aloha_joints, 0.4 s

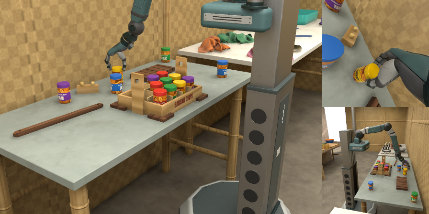R joints -6 69 93 -20 -17, 646 69 86, 6 -17 -98, 94 33 0, 52, tips 15 13 124, 21 80 125, 4 80 125. Torso joints 829. Base. Camera -485 1410 572, 51 -78 -37, -84 -54 -1
[-0.108, 1.203, 1.625, -0.351, -0.288, 0.54, 0.015, 0.013, 0.124, 0.021, 0.080, 0.125, 0.004, 0.080, 0.125, 0.829, 0.000, 0.000, 0.000]

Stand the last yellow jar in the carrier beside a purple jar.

[-0.109, 1.203, 1.626, -0.351, -0.287, 0.34, 0.016, 0.028, 0.123, 0.021, 0.071, 0.124, 0.004, 0.075, 0.125, 0.829, 0.000, 0.000, 0.000]
